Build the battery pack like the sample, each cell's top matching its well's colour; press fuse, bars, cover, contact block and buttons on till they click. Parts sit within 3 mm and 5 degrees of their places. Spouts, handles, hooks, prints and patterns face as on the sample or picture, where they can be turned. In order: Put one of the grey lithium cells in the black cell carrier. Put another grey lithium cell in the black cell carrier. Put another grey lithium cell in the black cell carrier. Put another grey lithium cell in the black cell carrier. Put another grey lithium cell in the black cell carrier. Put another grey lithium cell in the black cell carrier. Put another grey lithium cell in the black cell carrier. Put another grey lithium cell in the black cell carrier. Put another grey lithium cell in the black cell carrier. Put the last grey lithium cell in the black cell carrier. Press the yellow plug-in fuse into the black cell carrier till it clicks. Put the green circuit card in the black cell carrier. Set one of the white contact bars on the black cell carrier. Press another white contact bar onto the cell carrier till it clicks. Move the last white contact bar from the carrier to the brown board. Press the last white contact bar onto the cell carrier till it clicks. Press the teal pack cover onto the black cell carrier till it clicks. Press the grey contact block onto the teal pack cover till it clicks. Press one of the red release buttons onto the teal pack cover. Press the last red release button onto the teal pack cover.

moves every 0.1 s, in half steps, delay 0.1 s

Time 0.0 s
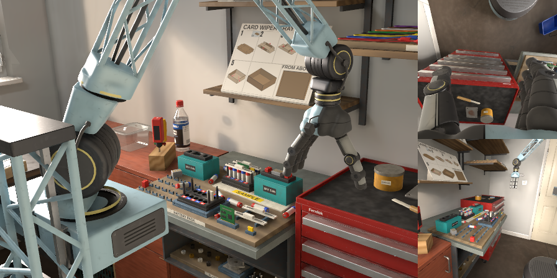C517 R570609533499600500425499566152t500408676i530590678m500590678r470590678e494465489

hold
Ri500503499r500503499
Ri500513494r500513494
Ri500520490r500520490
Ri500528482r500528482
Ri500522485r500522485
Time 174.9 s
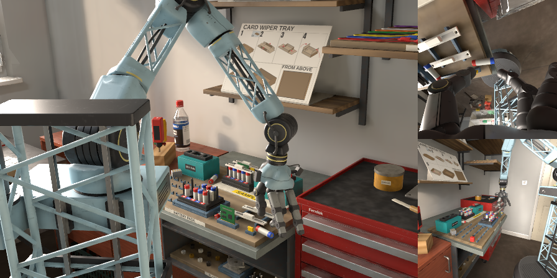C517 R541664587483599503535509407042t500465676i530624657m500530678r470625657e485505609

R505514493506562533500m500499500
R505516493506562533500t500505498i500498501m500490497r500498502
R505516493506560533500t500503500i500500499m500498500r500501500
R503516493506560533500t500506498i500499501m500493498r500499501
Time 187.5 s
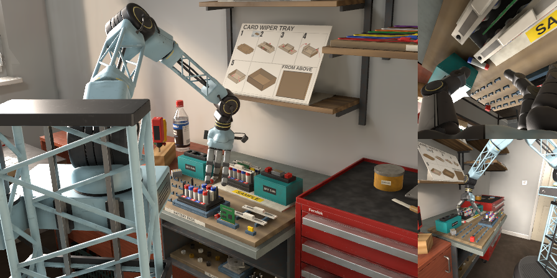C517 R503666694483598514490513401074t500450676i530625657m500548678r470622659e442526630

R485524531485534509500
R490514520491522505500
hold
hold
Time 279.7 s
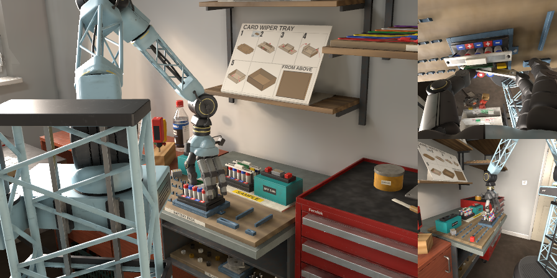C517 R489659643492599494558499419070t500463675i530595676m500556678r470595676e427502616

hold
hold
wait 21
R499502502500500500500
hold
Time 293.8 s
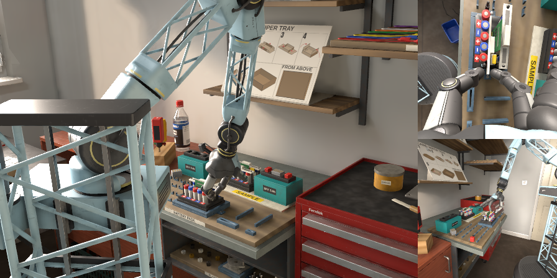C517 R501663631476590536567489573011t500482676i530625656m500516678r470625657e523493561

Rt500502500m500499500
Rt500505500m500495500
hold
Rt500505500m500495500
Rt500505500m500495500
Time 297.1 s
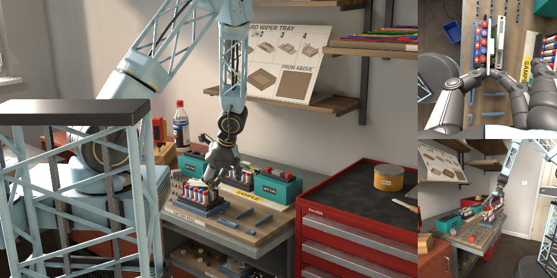C517 R501654631476590536567489573000t500489675i530598675m500510677r470595677e513484562

Re497498501
hold
hold
hold
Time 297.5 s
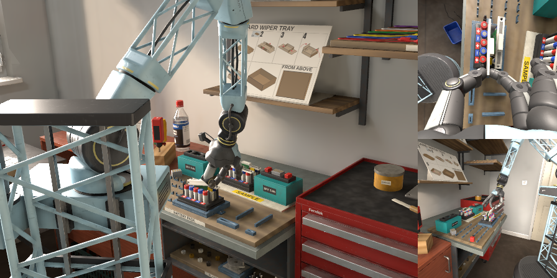C517 R501653631476590535568490573000t500489675i530598675m500510677r470595677e512484563

R498470499e467474497
R500440500501500498500e431448494
R506426496498502488500e405434494
R516434492496502477500e397436493
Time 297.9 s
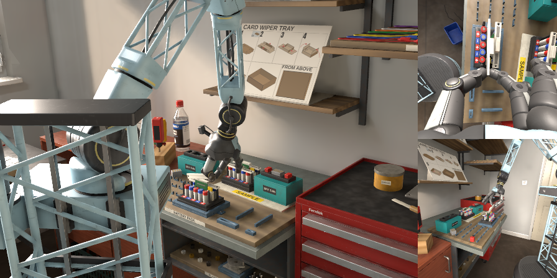C517 R501645631477591536568488573000t500489675i530598675m500510677r470595677e505478562

R532452485495504465500e412448488
R541472478495506459500
R539490479499504465500
R528502485503502477500
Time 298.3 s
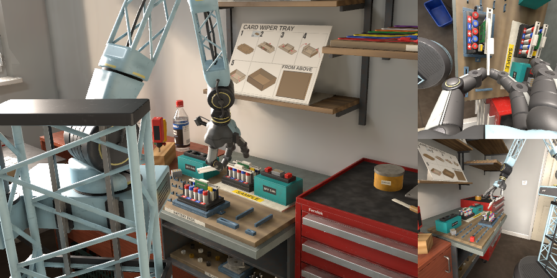C517 R509636628501594534565474571000t500489675i530598675m500510677r470595677e488467559

R520508487504502484500
R517506490503502486500
R516504492503500486500e536512476
R516504492503500486500
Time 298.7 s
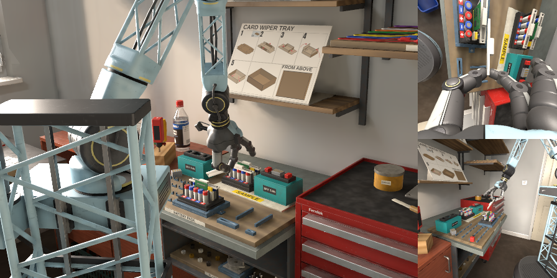C517 R514638625513592536562464570000t500489675i530598675m500510677r470595677e497469551

R519506490505502487500
R517506490505502489500
R520512487505500487500e538520485
R527522481512498486500e561534477
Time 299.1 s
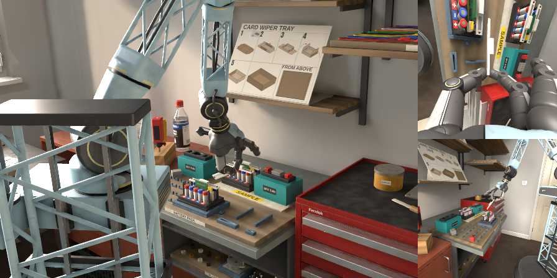C517 R518639623522590539559456568000t500489675i530598675m500510677r470595677e504472547

R535532473517498485500e581550466
R537534472519496486500e583556467
R535536471520496489500e578558467
R533538472519492495500e580562457
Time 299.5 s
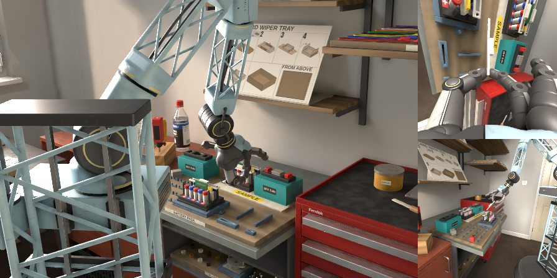C517 R525645618529582549552443563000t500489675i530598675m500510677r470595677e518481541

R536542469520488499500e579566444
R540544466521488502500e574568435
R536546465518488503500e567568430
R536546465516486504500e560568427
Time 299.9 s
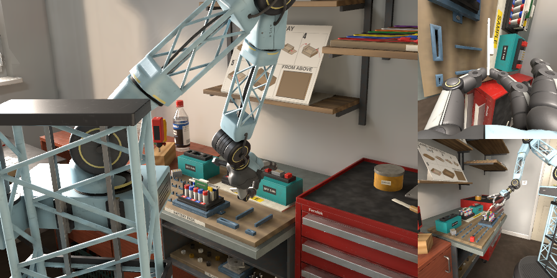C517 R533654612525574563548434558000t500489675i530598675m500510677r470595677e535494531

R538548464515484506500e559574407
R538546466513486505500
R532540468509488504500
R521526480506492502500
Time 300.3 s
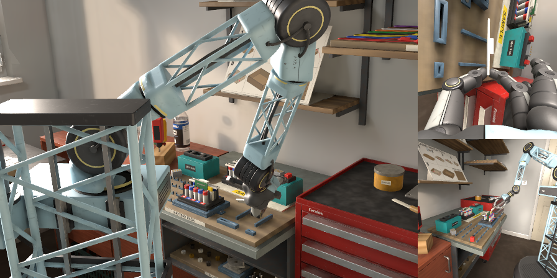C517 R541664605516568572544430556000t500489675i530598675m500510677r470595677e547510513

R509510493
hold
hold
hold
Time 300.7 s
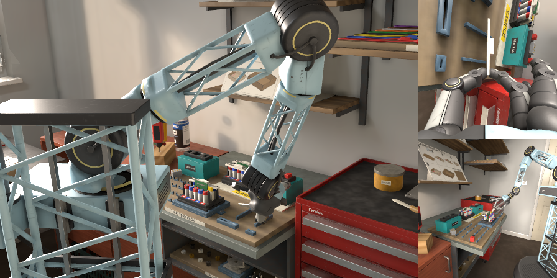C517 R542666604514567573543430556000t500489675i530598675m500510677r470595677e550516505

R500500500
R500504500
R500510500
R500512500
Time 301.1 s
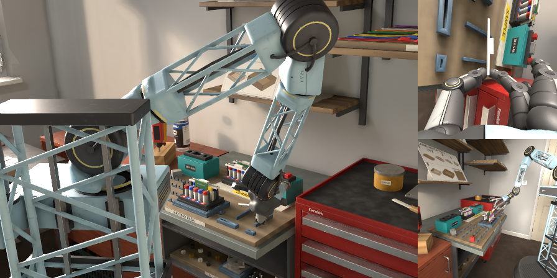C517 R542667604514567573543430556000t500489675i530598675m500510677r470595677e550516505

R500510500
R498510499
R498512499
R500512500
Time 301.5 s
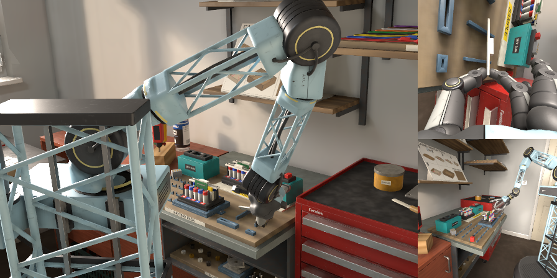C517 R542669604514567573543430556000t500489675i530598675m500510677r470595677e551518506

R500510500
R500510500
R500510500
R499510502
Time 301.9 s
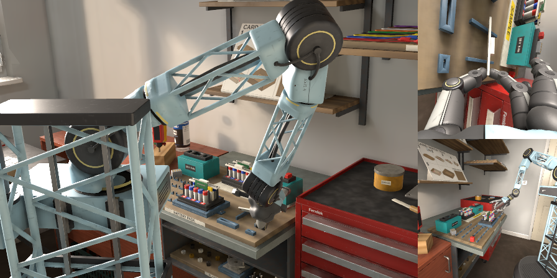C517 R543672603514567573543430556000t500489675i530598675m500510677r470595677e553521506

R499510502
R500512500
R501512498
R500510500
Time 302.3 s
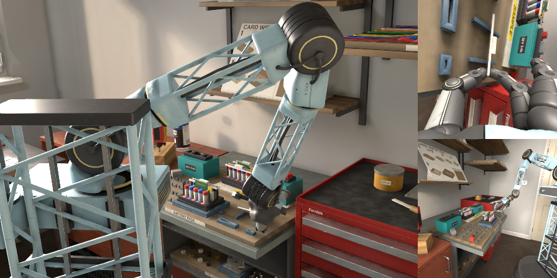C517 R542674604514567573543430556000t500489675i530598675m500510677r470595677e554523507

R500508500
R500506500498498499500
hold
hold
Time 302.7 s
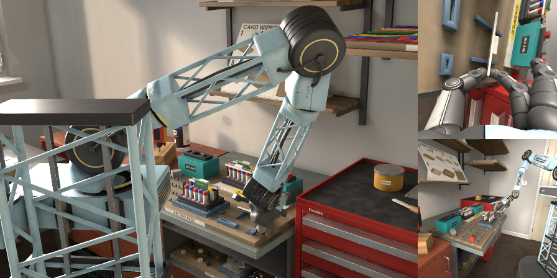C517 R543675604513567573543430557000t500489675i530598675m500510677r470595677e555525507

Rt500519491m500469483
Rt500509496m500484493
R498498499t500499500m500499500
R499496497m500501500
R497496497
